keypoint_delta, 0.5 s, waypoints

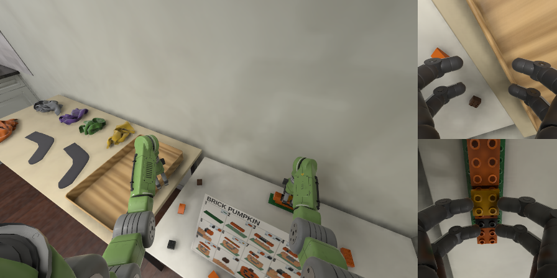R 410 812 409, 3 100 -4, -45 -2 -89, 25, tips 18 -22 131, 18 19 131, -18 17 130, -18 -17 130. L -250 726 463, 0 100 0, -54 0 84, 55, tips 18 35 135, 18 -36 135, -18 -35 135, -18 35 135. Base. Camera 1625, 0 69 72, 100 0 0

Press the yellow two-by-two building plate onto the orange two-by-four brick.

R502504499498500496502500504t500501499i500498499m500500500r500500500 L500500500498500504503500496t500500500i500500500m500500500r500500500 B500500500
